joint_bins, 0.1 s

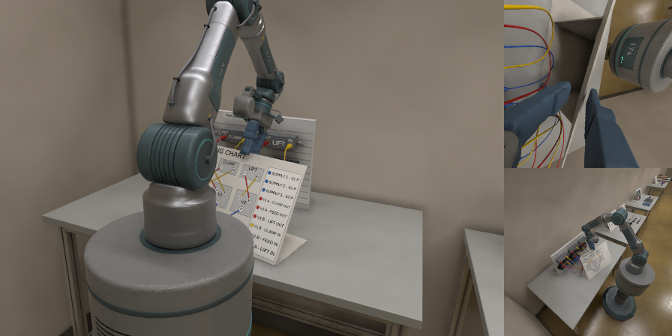R joints -7 35 94 8 80 -78, 489 86 269, -49 8 -87, -86 14 50, 30. Torso joints 254. Base. Camera -542 -455 593, 85 43 -31, 46 -89 3

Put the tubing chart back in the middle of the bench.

129 122 127 131 127 135 85 128 128 128 128
